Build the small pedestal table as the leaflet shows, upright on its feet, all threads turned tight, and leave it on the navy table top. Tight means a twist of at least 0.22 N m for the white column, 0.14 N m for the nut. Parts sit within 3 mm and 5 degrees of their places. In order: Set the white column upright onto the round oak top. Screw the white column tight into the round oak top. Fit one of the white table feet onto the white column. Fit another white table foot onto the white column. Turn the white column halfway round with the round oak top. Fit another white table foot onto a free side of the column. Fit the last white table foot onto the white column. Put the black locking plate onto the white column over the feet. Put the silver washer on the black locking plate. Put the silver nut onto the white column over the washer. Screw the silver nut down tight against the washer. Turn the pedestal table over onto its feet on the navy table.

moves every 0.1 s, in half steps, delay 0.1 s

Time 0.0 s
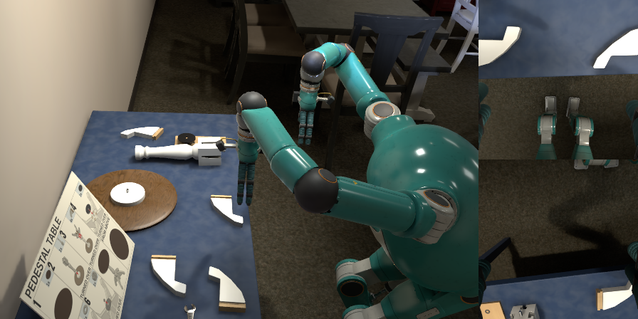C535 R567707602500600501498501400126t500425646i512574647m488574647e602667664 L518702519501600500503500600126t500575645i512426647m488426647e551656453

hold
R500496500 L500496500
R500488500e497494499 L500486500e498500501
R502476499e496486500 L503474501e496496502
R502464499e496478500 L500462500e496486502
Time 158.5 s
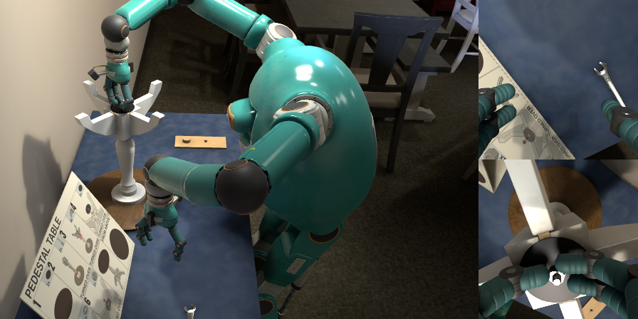C535 R426678569499600500423499563013t500483630i512508628m488516632e465609631 L467721474500600500583500445082t500550645i512451647m488451647e511632421

R504500498502406499500i500508502
R503500496501412497500
R502504499501446497500i500502501
R500500500500482500500
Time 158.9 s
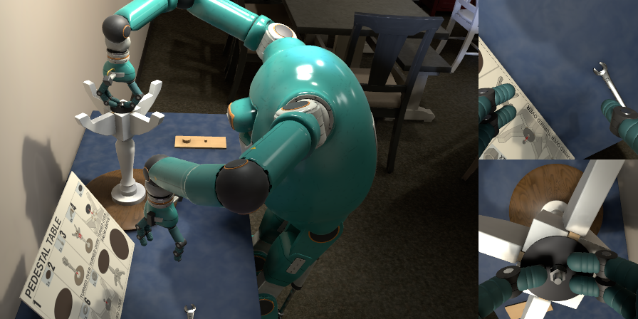C535 R427678568500600500401500512017t500482630i512516630m488517631e465611631 L468722474500600500583500445082t500550645i512451647m488451647e511631421

Ri500501501
hold
R500500500500498500500t500505500i500496500m500495500
R503500501500486500500i500495500
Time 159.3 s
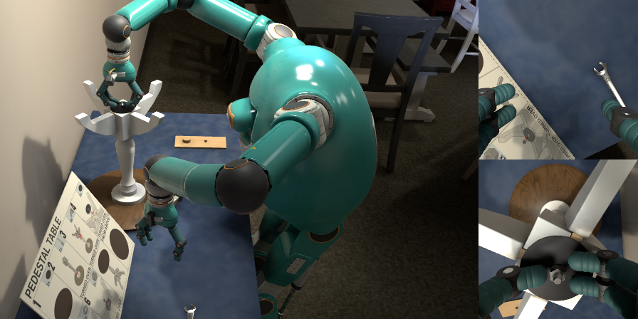C535 R427678568500600500400500508016t500483630i512516631m488516631e465612632 L467721474500600500583500445082t500550645i512451647m488451647e511631421

R506498499499476498500t500505500i500495500m500495500e501496502
R504498498499482498500t500504500i500495500m500495500
R500500500500496500500i500495500m500499500
Rt500503500i500495500
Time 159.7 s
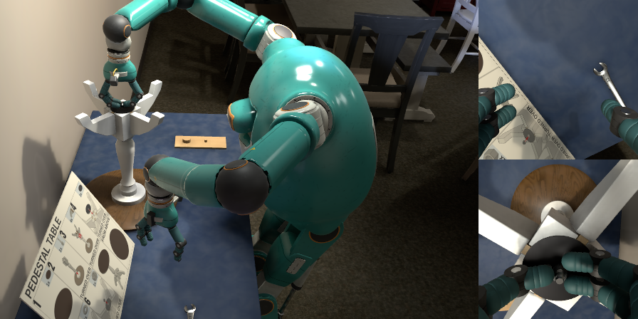C535 R427678568500600500400500496006t500488630i512510631m488512632e465611632 L467721474500600500583500445082t500550645i512451647m488451647e511632421

Rt500498499i500495500
Rt500502498i500499499m500496498
Rt500507495i500496497m500492496
R502500499500502500500t500513492i500493494m500488493
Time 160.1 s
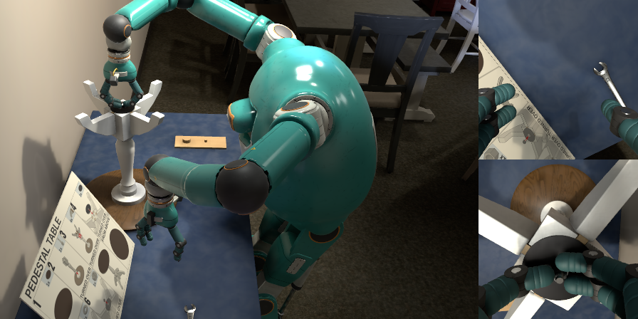C535 R427678568500600500400500497004t500488629i512506630m488512631e465611632 L467721474500600500583500445082t500550645i512451647m488451647e511632421

Rt500512492
R500500500t500512492i500495497m500486493
Rt500512492m500485492
Ri500497499
R498500501500504500500t500513491m500484492
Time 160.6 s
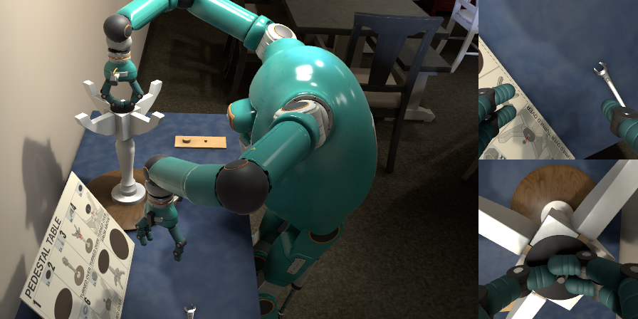C535 R428678568500600500400500498000t500490630i512500626m488513632e465611632 L468721474500600500583500445082t500550645i512451647m488451647e511632421

R497500499500516500500i500497499
R497500499500530500500t500514490i500496498m500483491
R497502499500538500500
R496502502500538500500t500515490m500482490
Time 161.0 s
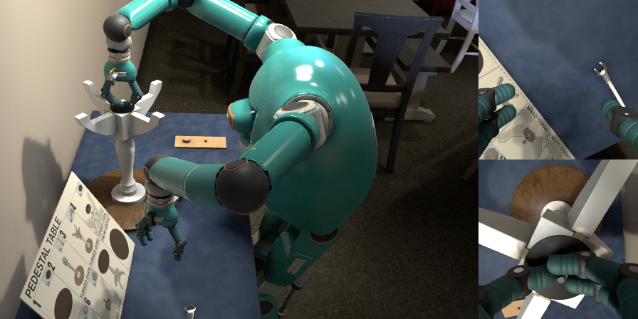C535 R427678568500600500401500513000t500490630i512499626m488513632e465611632 L468721474500600500583500445082t500550645i512451647m488451647e511632421

R496502502500536500500
R496502502500536500500
R496502502500536500500e505488497
R496502502498536501500
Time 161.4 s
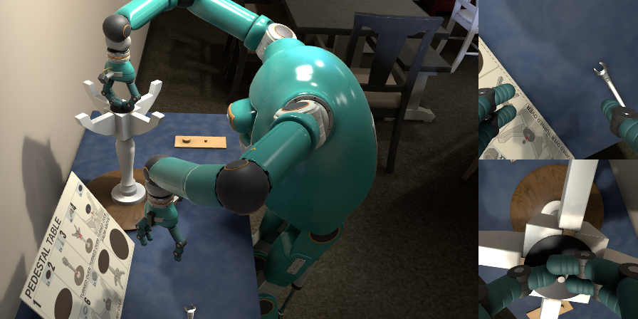C535 R427678568500600500408500540000t500490630i512499626m488513632e465610631 L468721474500600500583500445082t500550645i512451647m488451647e511632421

R496502502498538501500
R497502504500538500500
R497502504500536500500
R497502504500536500500
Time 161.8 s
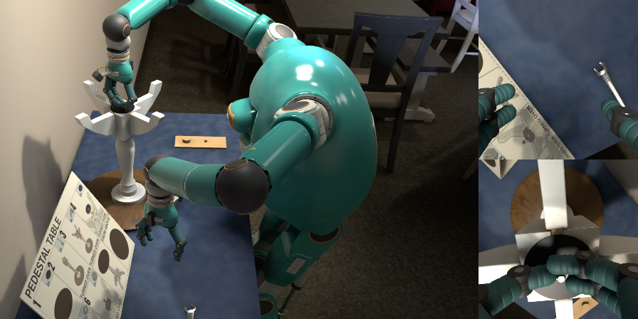C535 R427678568500600500423500564000t500490630i512499626m488514633e466608631 L468722474500600500583500445082t500550645i512451647m488451647e511632421

R497502504500536500500
R497502504500534500500
R497502504500522500500
hold
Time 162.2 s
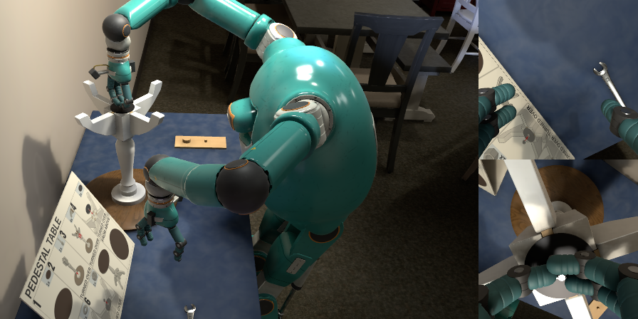C535 R427678569500600500441500581000t500490630i512499626m488513633e466607630 L468721474500600500583500445082t500550645i512451647m488451647e511632421

R495502503500502500500
hold
Rt500511492i500497498m500486492
R495502503500498500500t500504498i500499500m500495498
R495502503500496500500t500499500i500501500m500501500
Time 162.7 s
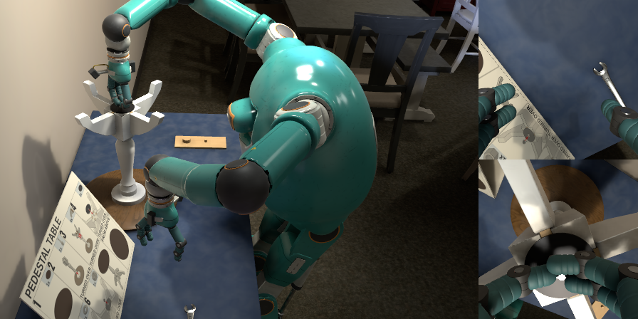C535 R427678569500600500443500582000t500490630i512499626m488513633e466607630 L468721474500600500583500445082t500550645i512451647m488451647e511632421

Rt500498500i500502500m500503500
R496502502500496500500t500497500i500504500m500504500
R498502501500494500500t500496500i500505500m500505500
R500500500500492500500t500492499i500513502m500505499
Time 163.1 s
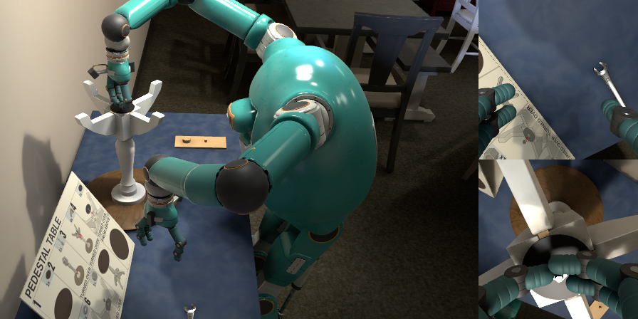C535 R426678569500600500441500581005t500487630i512502627m488515633e466608630 L467722474500600500583500445082t500550645i512451647m488451647e511632421

R502494499i500513503m500502498
R502486499t500497499
R500474500t500501500i500506502m500499499
R500464500
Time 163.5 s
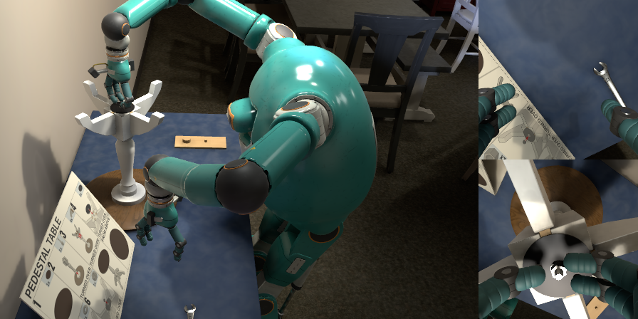C535 R426676569500600500439500579018t500480629i512514629m488518631e466607631 L467721474500600500583500445082t500550645i512451647m488451647e511632421

R500474500
hold
hold
hold
